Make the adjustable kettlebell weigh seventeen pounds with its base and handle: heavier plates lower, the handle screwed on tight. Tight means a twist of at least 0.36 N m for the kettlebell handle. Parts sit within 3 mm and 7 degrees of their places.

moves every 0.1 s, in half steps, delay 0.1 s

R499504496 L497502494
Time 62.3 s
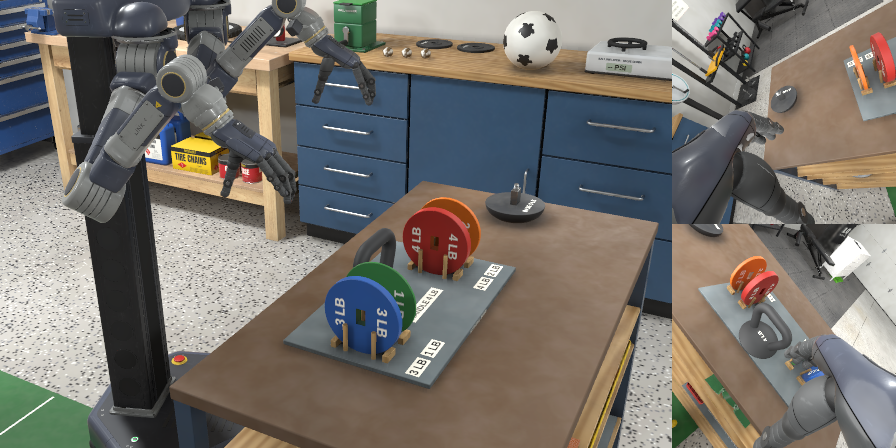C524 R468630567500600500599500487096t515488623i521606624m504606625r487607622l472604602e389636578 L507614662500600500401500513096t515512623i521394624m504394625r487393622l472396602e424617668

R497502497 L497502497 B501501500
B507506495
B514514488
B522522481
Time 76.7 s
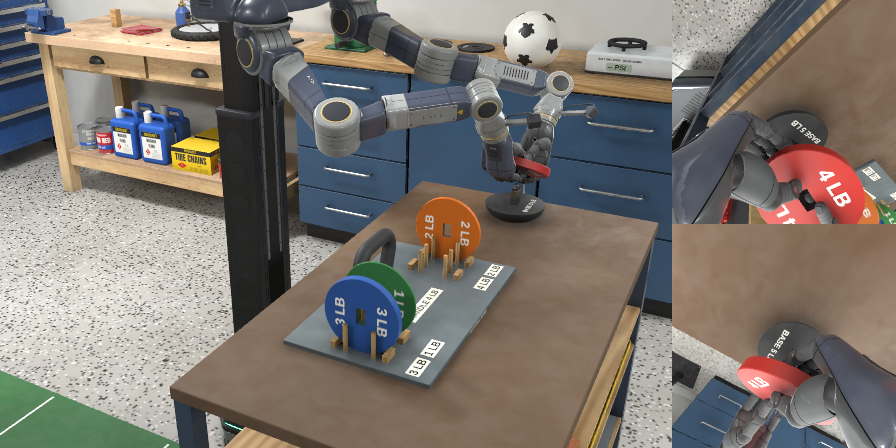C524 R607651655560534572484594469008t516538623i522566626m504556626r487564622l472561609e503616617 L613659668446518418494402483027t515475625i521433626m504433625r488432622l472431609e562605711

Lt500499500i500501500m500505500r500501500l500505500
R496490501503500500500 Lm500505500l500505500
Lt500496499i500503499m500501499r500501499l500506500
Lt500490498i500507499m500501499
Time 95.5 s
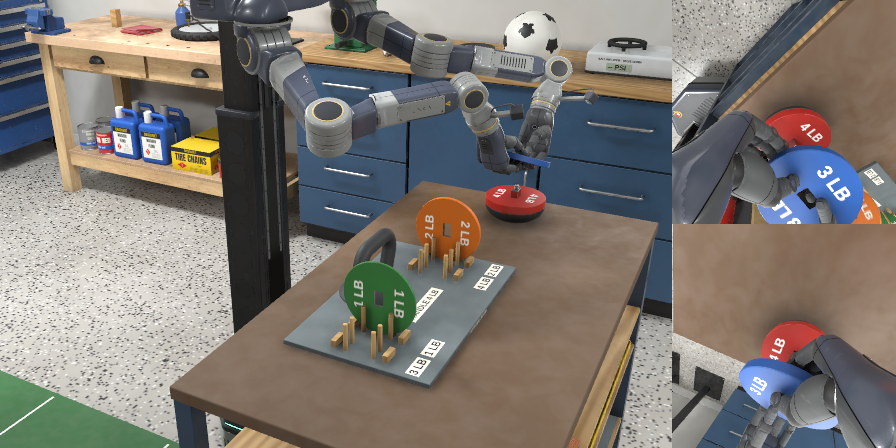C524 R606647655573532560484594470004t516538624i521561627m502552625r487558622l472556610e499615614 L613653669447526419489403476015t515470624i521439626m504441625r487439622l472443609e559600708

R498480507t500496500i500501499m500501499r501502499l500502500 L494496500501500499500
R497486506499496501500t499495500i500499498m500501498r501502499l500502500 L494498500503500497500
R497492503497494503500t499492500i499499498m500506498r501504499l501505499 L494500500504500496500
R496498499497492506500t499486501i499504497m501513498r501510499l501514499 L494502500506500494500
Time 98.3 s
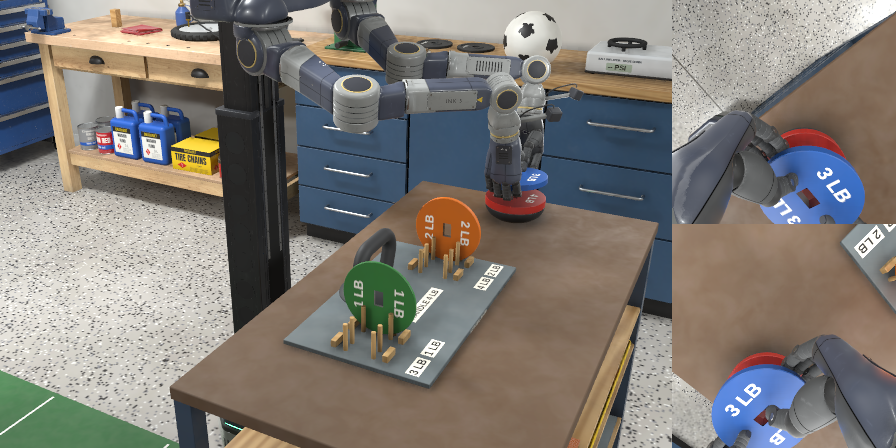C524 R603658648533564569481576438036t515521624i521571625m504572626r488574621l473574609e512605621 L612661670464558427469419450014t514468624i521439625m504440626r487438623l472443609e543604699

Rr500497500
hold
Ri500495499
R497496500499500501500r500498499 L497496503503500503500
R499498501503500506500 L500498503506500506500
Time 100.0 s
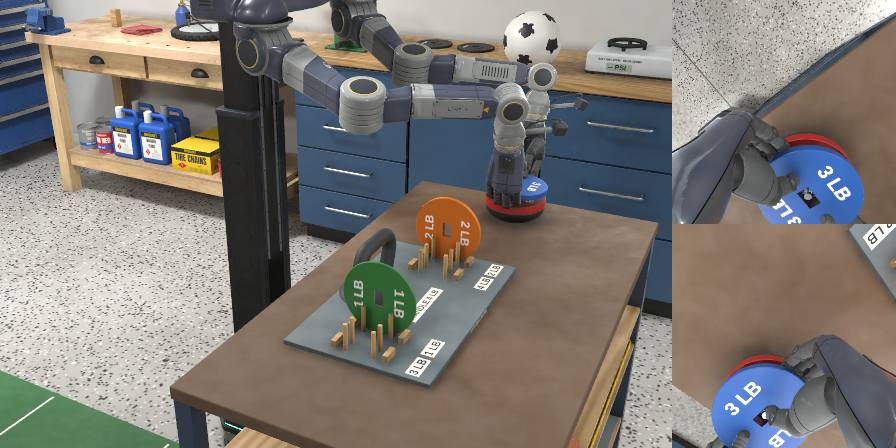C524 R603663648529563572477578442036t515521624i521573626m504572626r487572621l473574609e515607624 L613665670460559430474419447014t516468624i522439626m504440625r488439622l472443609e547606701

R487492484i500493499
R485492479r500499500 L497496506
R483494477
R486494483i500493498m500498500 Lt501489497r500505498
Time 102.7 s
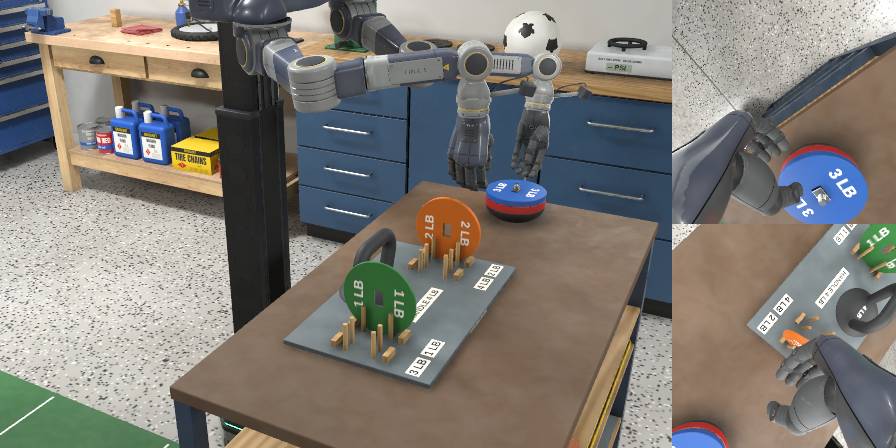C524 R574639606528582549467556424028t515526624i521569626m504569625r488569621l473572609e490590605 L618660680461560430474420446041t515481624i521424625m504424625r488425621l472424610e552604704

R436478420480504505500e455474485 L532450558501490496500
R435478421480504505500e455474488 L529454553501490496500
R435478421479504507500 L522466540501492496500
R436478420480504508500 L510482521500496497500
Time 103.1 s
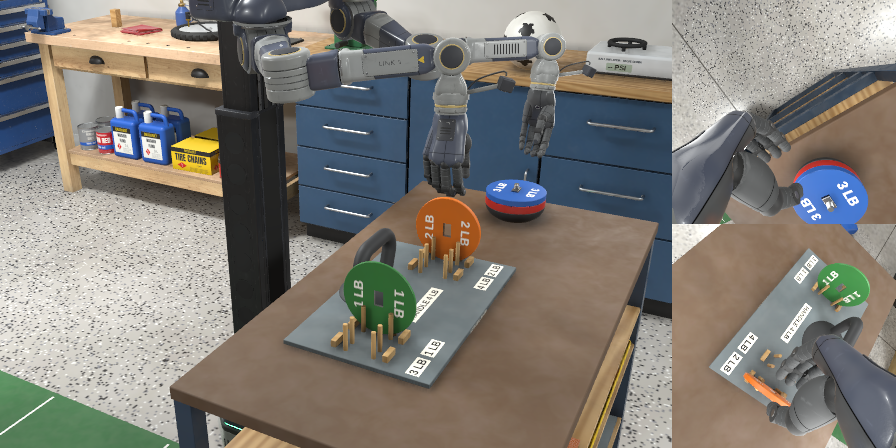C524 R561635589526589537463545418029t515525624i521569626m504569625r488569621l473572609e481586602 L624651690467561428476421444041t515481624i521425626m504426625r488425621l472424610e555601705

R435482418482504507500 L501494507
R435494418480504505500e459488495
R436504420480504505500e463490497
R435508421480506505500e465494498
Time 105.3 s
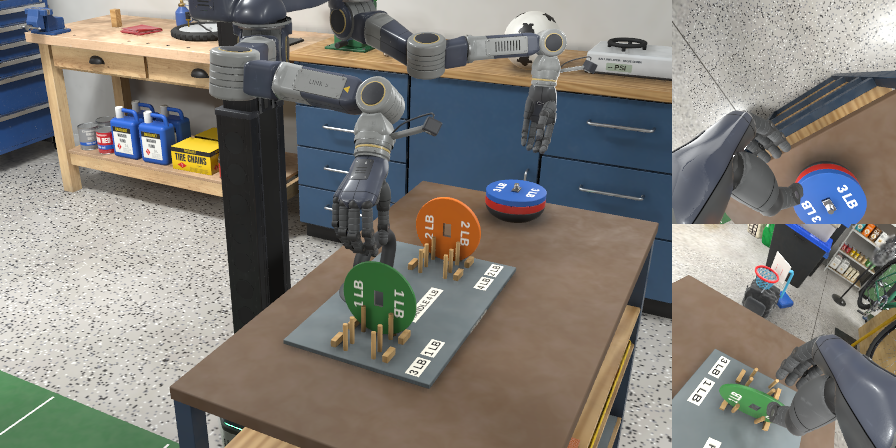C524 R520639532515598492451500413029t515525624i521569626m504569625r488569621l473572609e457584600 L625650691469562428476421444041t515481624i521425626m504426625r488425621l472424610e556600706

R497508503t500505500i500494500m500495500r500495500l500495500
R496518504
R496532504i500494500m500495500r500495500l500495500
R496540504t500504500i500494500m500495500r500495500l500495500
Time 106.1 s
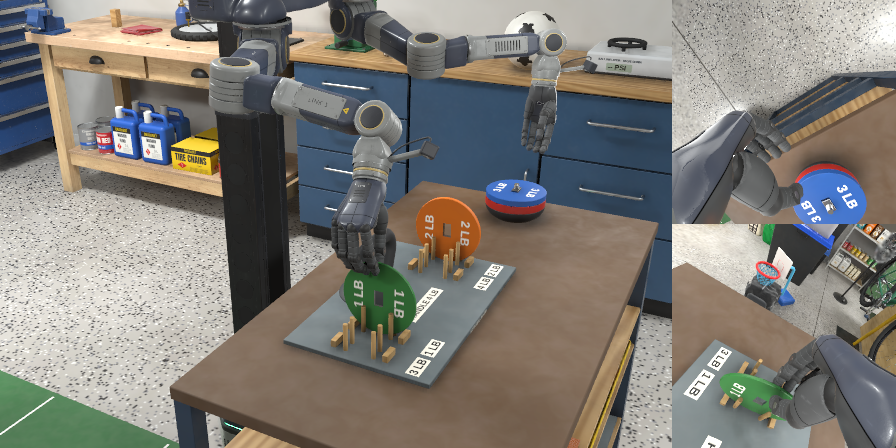C524 R519650532515598492451500413007t515534624i521555626m504557626r488558622l472560609e456589600 L625650691469562428475421444041t515481624i521425626m504426625r488425621l472424610e556600706

Rt500504500i500495499m500494500r500495500l500494500
Rt500501500i500498499m500498500r500494500l500494500
Rt501512495i499492497m500498498r500492500l500493500
Rt502525489i499486494m500495496
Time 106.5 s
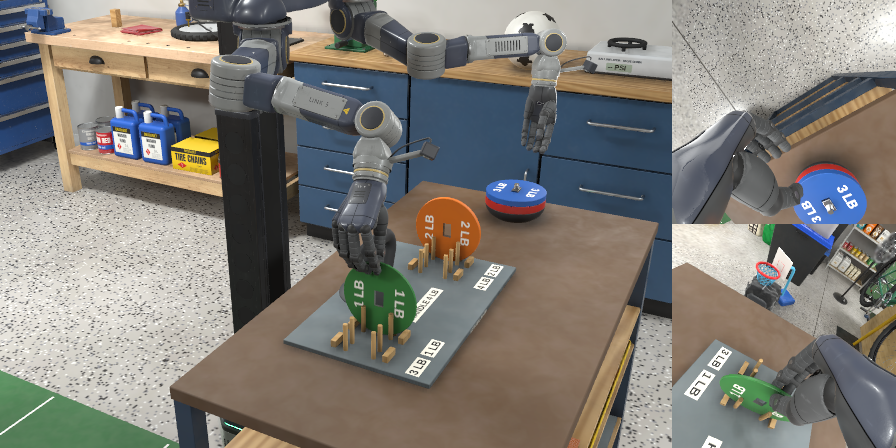C524 R519649532515598492451500413002t515535625i521552626m504553626r488552622l472553610e456589600 L625650691469562428476421444041t515481624i521425626m504426625r488425621l472424610e556600706

Rt504533484i498482492m500493496r501495498
R499492504t504531485r501493497
R499484504t503531485i497481491m501493497
R500468503r501493497
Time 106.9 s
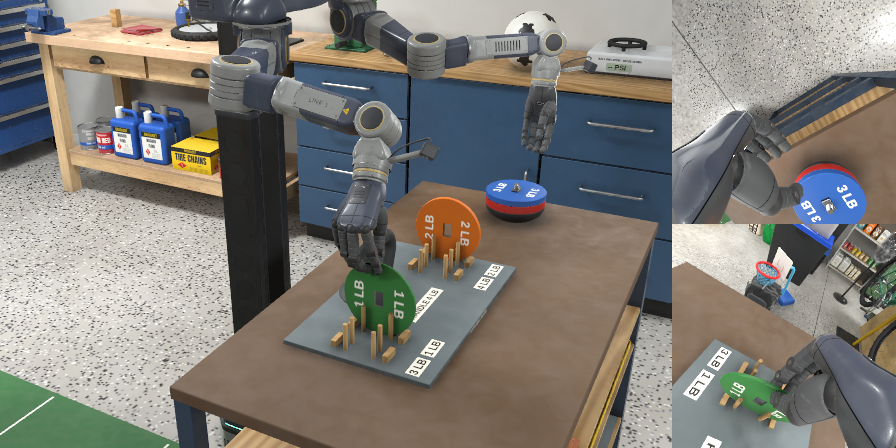C524 R519649532515599492451500413000t516538624i522551626m504552624r487551623l472549610e456588600 L625650691469562428475421443041t515481624i521425626m504426625r488425621l472424610e556600706

R501448504r502492496
R501428510 L497498506
R504410516501500499500
R512406527507500496500e508458503
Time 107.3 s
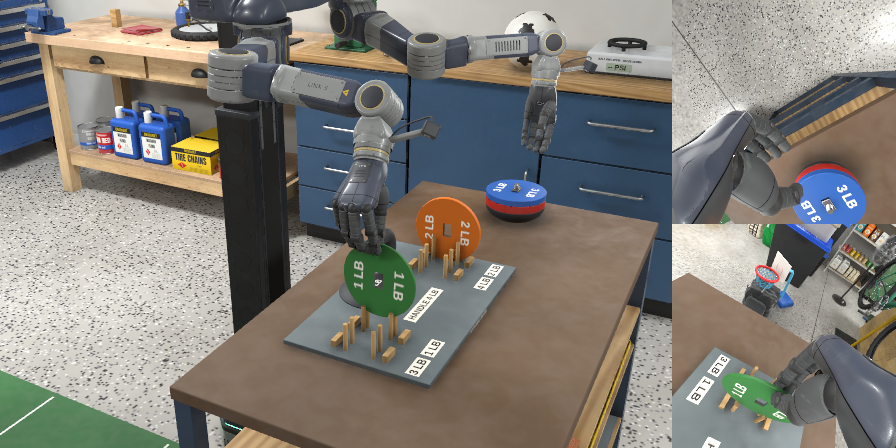C524 R520635533516598492452501412000t515538624i520552626m504551624r487548622l472549610e455583601 L625650691469562428475421444041t515481624i521425626m504426625r488425621l472424610e556600706

R523410539511500492500i500480490m500495497r501496498e514458503
R532412547514500489500e518472502
R535414553516500490500e527492499
R536420557517498489500e531502498
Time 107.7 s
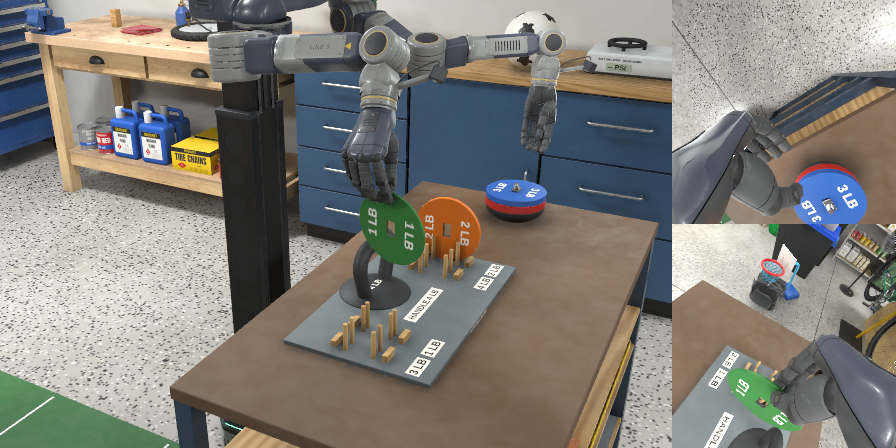C524 R527616543522598502452513413000t516538624i520553626m504550624r488547621l472549610e458576601 L625650691469562428476421444041t515481624i521425626m504426625r488425621l472424610e556600706

R539432563519498488500e534502498
R544458571523498486500e534506498
R551484579524498485500e527508499
R554502584526498483500e525514498
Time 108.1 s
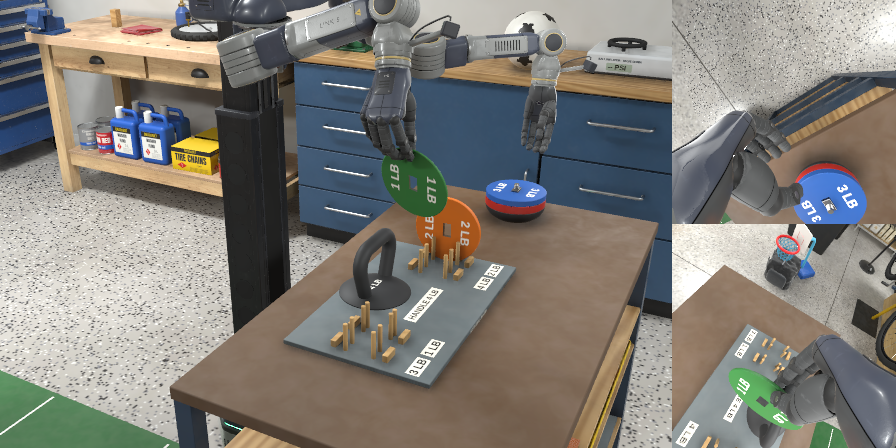C524 R537607558531593518456531416000t516538624i520553626m504550624r488547621l472549610e464578601 L625650691469562428475421444041t515481624i521425626m504426625r488425621l472424610e556600706

R557508587527498482500e525522498
R558512589527498482500e528526498
R557512587527498482500e527530499
R557512587529498483500e531534500
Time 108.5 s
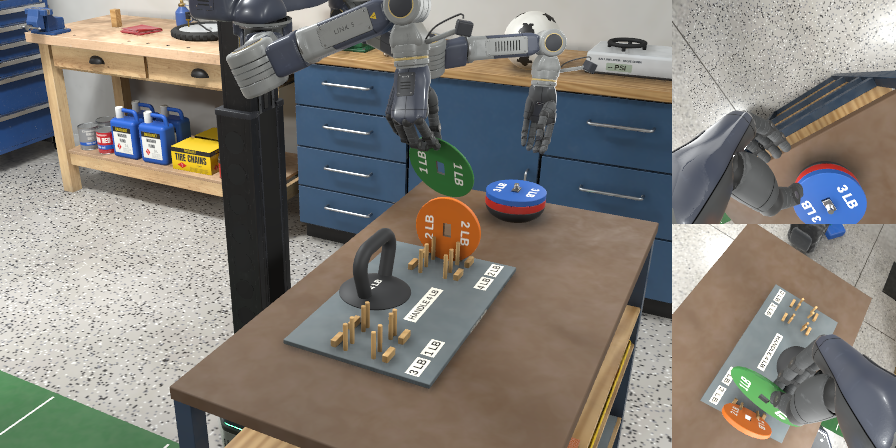C524 R550610578543583537462553424000t516538624i520553626m504550624r488547621l472549610e468583600 L625650691469562428476421444041t515481624i521425626m504426625r488425621l472424610e556600706

R557510587529498483500t501531485i499478490m501496499e530536502
R558512589527498482500e531540503
R558512589527498482500e532540505
R558512589527498482500e534538506
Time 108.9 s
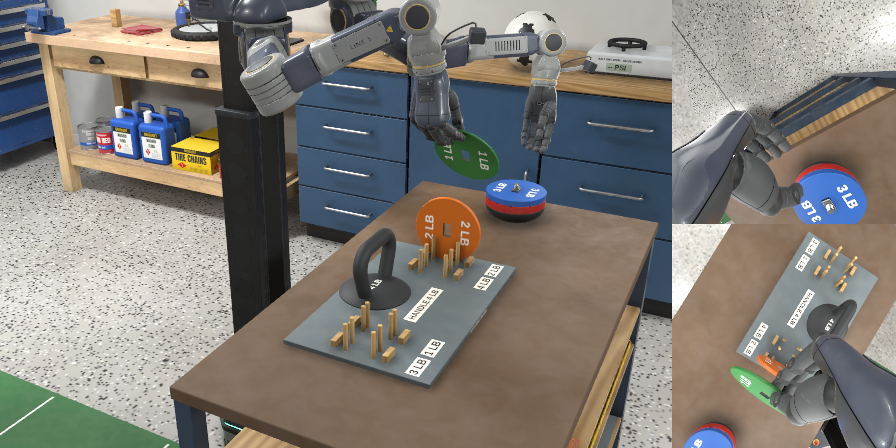C524 R563613597551567553471572437000t516537624i522552626m505551624r487548621l472549610e475592601 L625650691469562428476421444041t515481624i521425626m504426625r488425621l472424610e556600706

R558512589527498482500t501532484i497480491m500496498e531542509
R555514588527498482500e534546512
R557516587527498482500e534548515
R554526584526498483500e528554517
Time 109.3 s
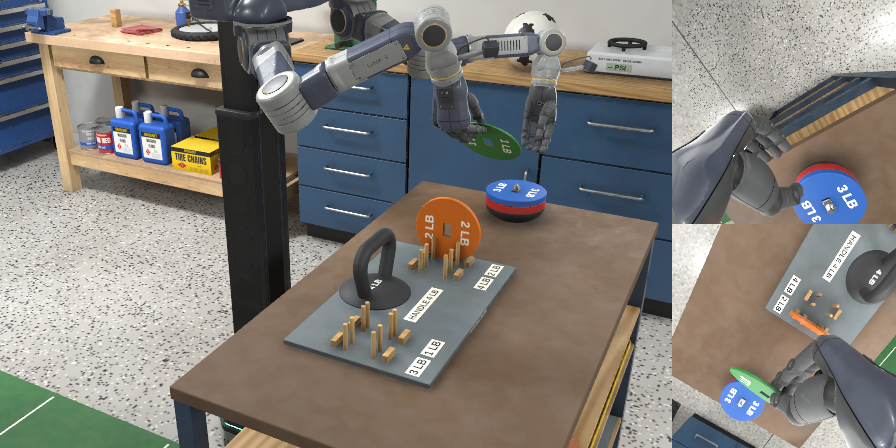C524 R575616615557551564480585451000t516537624i522551626m505551624r487548622l472549610e480599603 L625650691469562428476421444041t515481624i521425626m504426625r488425621l472424610e556600706

R550540577524498485500
R544558569520500486500
R540572561519500488500
R536580557519498488500
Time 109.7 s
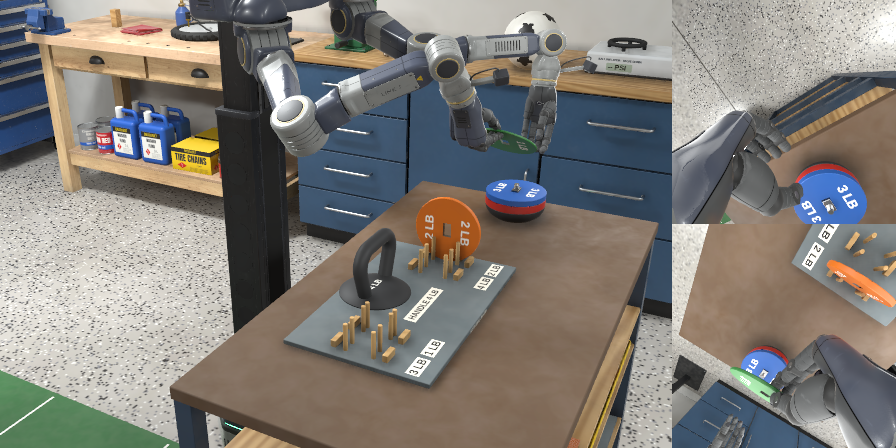C524 R586626631561533572489593466000t516537624i522551626m505551624r487549622l472549610e485612607 L625650691469562428476421444041t515481624i521425626m504426625r488425621l472424610e556600705

R536582557519498488500
R533580557517500489500
R532574553514500489500
R525556540511500492500
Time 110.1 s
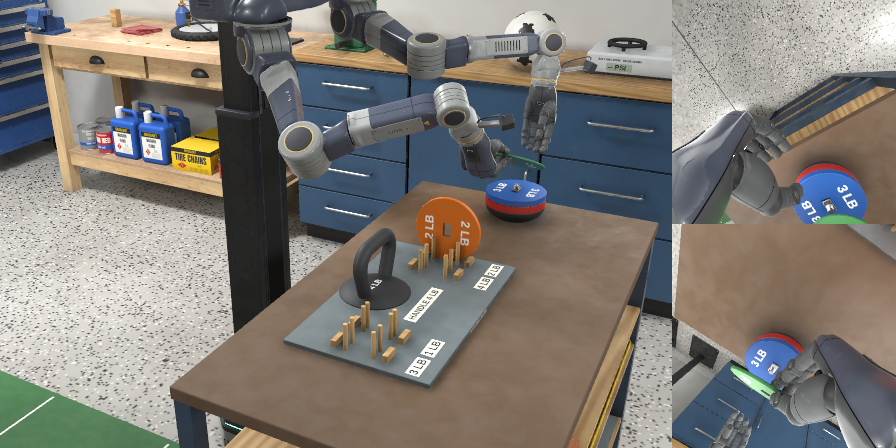C524 R594644644562519576497598478000t516537624i522551626m505551624r487549622l472549610e487627615 L625650691469562428476421444041t515481624i521425626m504426625r488425621l472424610e556600705

R514534526509500494500
R504512513504500496500
hold
hold
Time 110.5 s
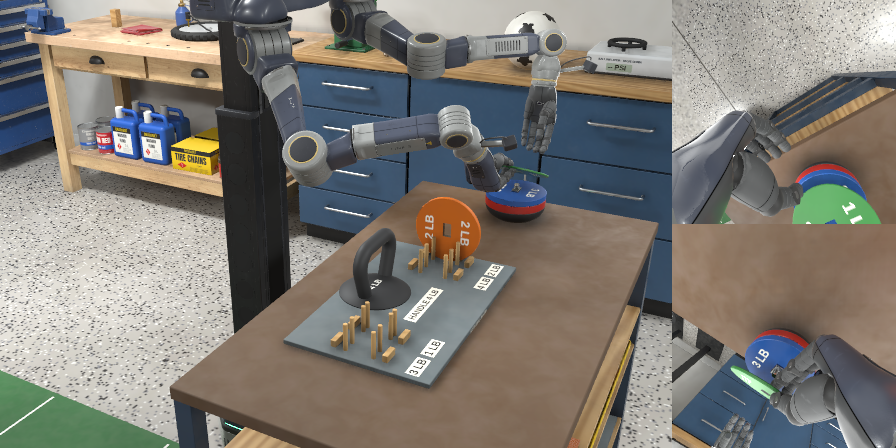C524 R598651648563513577501599483000t516537624i522551626m505551624r487549622l472549610e488633620 L625650691469562428476421444041t515481624i521425626m504426625r488425621l472424610e556600705

hold
R499496501501500499500
hold
R499500504 L494502497
R498506507501502499500i497480490m500497499r501494497 L490510487
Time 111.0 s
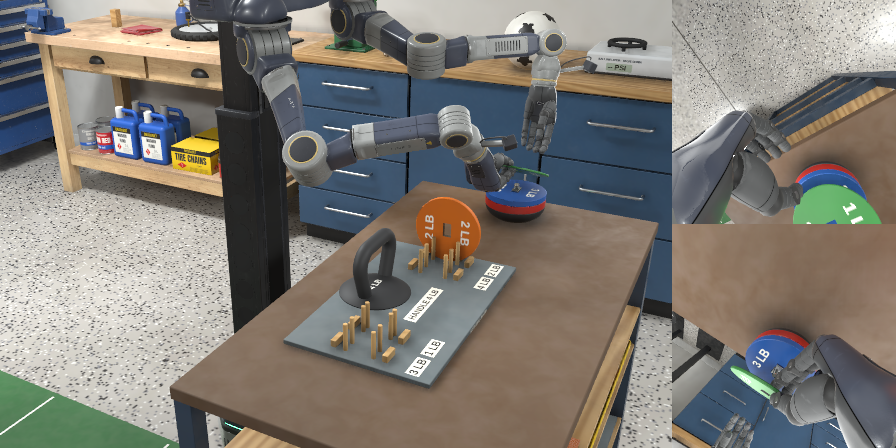C524 R598651648563513577501599483000t516537624i522551626m505551624r487549622l472549610e488634620 L625650691469561428476421444041t515481624i521425626m504426625r488425621l472424610e555600705

R500512508501504499500 L483520474
R500514508501504499500 L476528464e482508490
R500516506 L474534459
R496518501 L474534456
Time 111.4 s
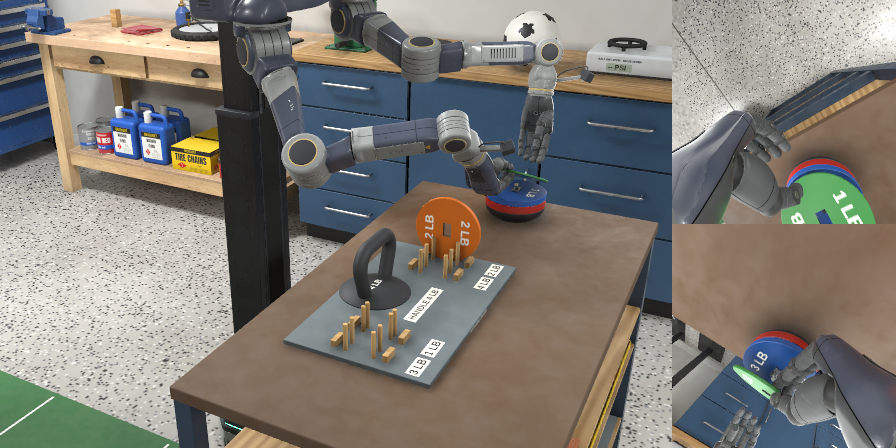C524 R598655649564512575501599483000t516537624i520552626m504551625r487548621l472549610e487636622 L621657683469561428476421444041t515481624i521425626m504426625r488425621l472424610e551602703

R494520497 L477534461
R493520496e496502501 L482532473
R493518496 L489530486
R494514497 L494530497
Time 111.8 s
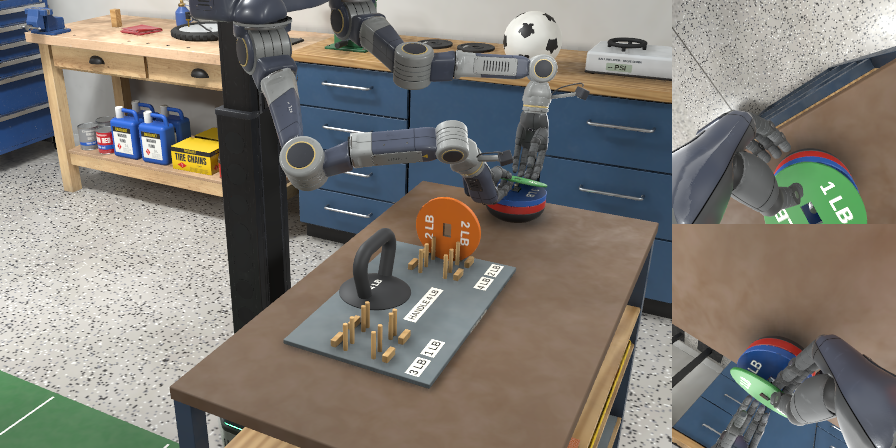C524 R597659648564512576501599483000t516537624i520552626m504551625r487548621l472549610e486637622 L618663676469561428475421444041t515481624i521425626m504426625r488425621l472424610e548605702

R496508499 L499526501
L500518503
R497498503 L499510504
L497502503
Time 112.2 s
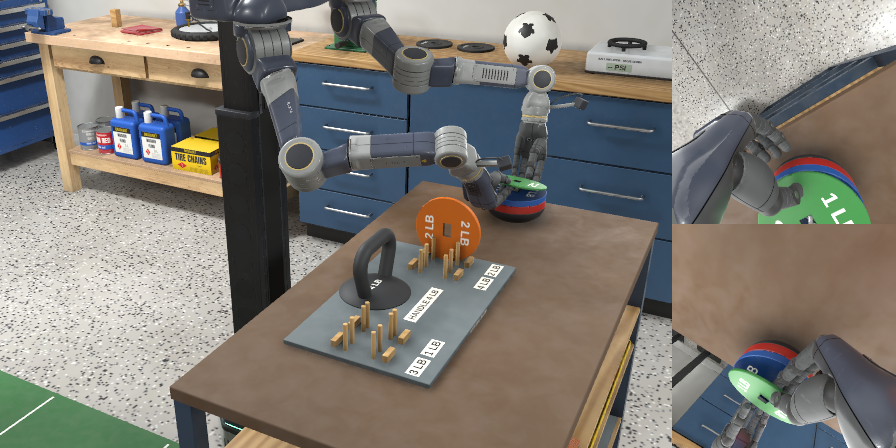C524 R597661648565512575501599484000t516538624i520552626m504551625r487548621l472549610e485638623 L618669676469562428476421444041t515481624i521425626m504426625r488425621l472424610e548608703

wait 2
Ri499478489
R499498501t500517494i500489496m500498499r501497499 L497500503
R499500501t501500500i501500500m500499500r500499500 L497504503
Rt500499500i500501500m500502500r500501500l500502500 L496506504
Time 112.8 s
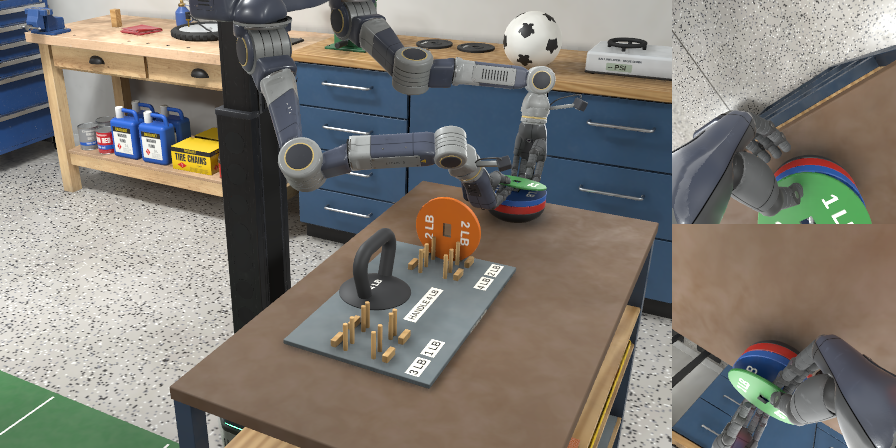C524 R597661648564512576501599484000t516537624i521553626m504551625r487548622l472549610e485638623 L617669676469562428475421444041t515481624i521425626m504426625r488425621l472424610e547609703

R499496501t500498500i499502500m500503500r500504500l500503500 L497506506
R499492501t499497500i499503500m500505500r500504500l500504500 L499506504
R499486501t499493499i500510499m500508500r498514501l500512501
R497484500t499486500i500517498m500515500r500523500l500522500 L497502503
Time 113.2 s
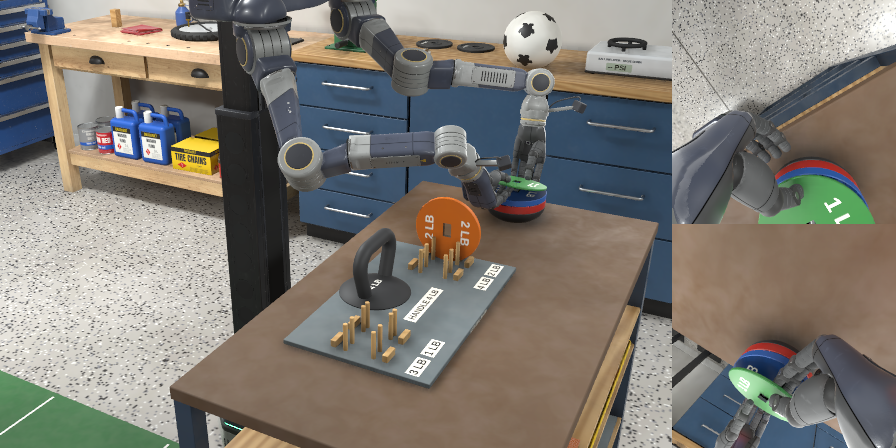C524 R597660648565512575501599484008t516534624i520558627m504556625r486553622l472553609e486637623 L617670676469561428475421444042t515483624i521425626m504426625r488425621l472424610e547609703

R493488496t500480500i500524497m500527499r501528499l500521500 L497502503t500497500
R489496491t500483500i500524496m500523498r502516499l500520499
R486504488499500501500t500490500i500511500m500522498r501509499l501512499 Lt500496500
R486504488i500500501m500516498l501507499 Lt500496500
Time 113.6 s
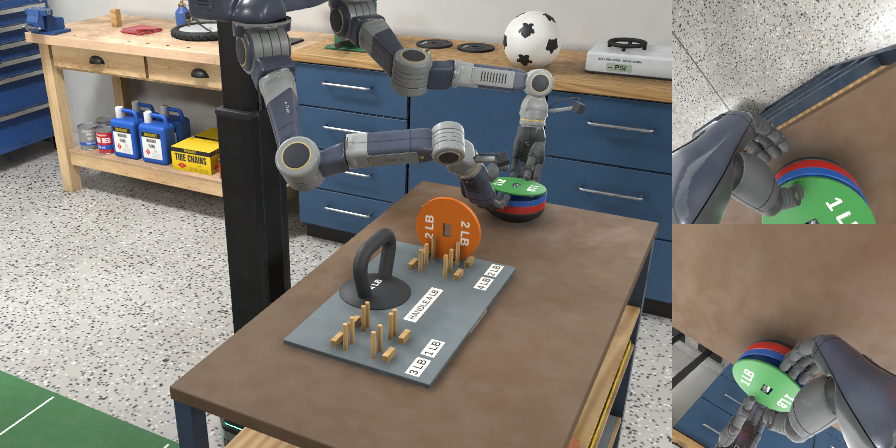C524 R595658645565512575501599483056t515513624i521585623m504583623r487580621l472581609e484637622 L617671676469561428475421444042t515482624i521425626m504426625r488425621l472424610e547609703

R482500484t500499500i500496502m500511500r500501500
R476488476497498500500m500498502l500501500 L500500503
R469472468490494498500m500490503 Lt501495500
R462458461483488497500m500490502e483472471 L500496503
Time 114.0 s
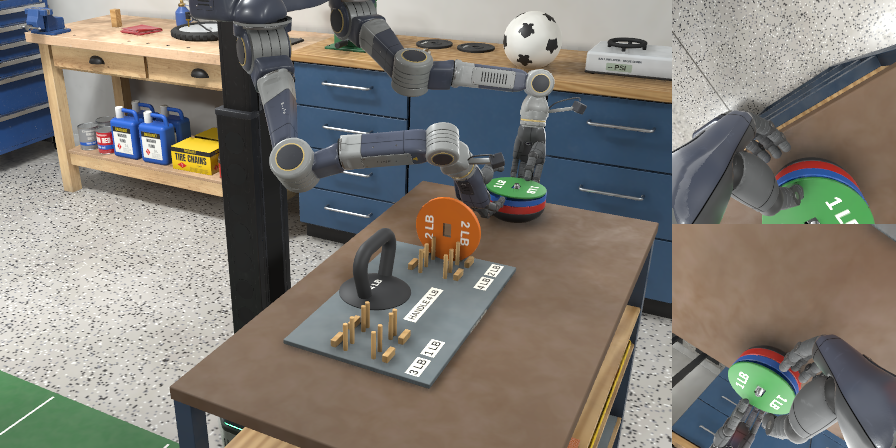C524 R590656640563515576502598480058t515512624i521581625m504588625r487582621l473584609e481636620 L617671676469561428476421444041t515482625i521425626m504426625r488425621l472424610e547609703

R460452458475482497500m500494501 L500490506
R461450457469480497500 L505478514
R461448460469478497500 L514460526
R461448460469478497500 L523440541t499502500e527466505
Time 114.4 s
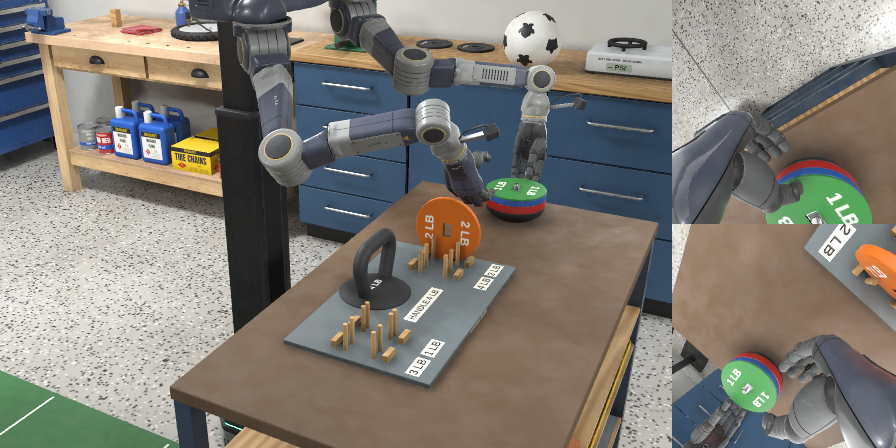C524 R581646630552530580509591460055t515512624i521581625m504582625r487582621l473584609e477628613 L619666679469562428476421443038t516478625i521425626m504426625r488425621l472424610e549608703

R460448461469478497500 L529428556
R460448461469478497500 L527430557
R460448461470480495500e482454476 L522444548
R460450461470480495500 L514466531
